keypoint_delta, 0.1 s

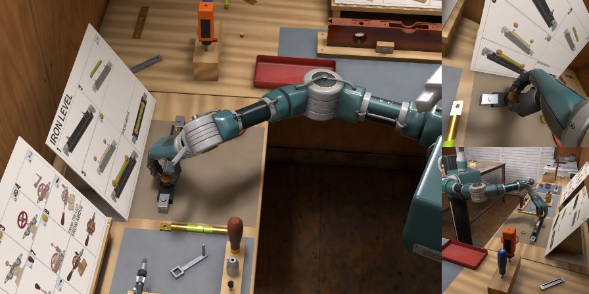R -153 1366 1159, -1 100 0, -83 -1 56, 23, tips 14 28 125, 24 66 126, 6 65 126, -10 41 66, -21 39 60. Base. Camera 1426, -1 74 68, 100 1 0

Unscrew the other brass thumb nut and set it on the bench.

R499501500491499513514499488t502509498i499494499m500496498r500500498l500500498 B500500500
